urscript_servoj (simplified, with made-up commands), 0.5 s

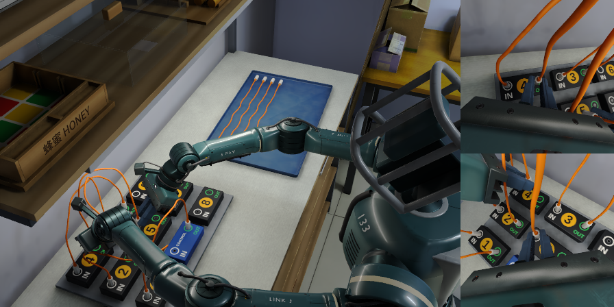R joints 86 6 -82 54 -97 54 -3, 663 68 931, 42 48 -77, 76 -65 1, 12. L joints 94 23 -101 50 -86 46 8, 745 170 931, 60 -22 -77, -35 -94 1, 13. Torso joints 320. Base. Camera 121 759 1882, 29 -70 -65, -92 -38 0
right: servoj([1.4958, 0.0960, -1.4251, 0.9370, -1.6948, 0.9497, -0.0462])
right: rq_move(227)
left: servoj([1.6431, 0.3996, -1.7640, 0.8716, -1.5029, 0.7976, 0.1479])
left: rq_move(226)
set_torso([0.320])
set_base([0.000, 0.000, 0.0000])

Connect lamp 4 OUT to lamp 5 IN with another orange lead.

right: servoj([1.4490, 0.0742, -1.4514, 0.9298, -1.7283, 0.8975, -0.0259])
right: rq_move(255)
left: servoj([1.5792, 0.3147, -1.7567, 0.7518, -1.4997, 0.7556, 0.1124])
left: rq_move(255)
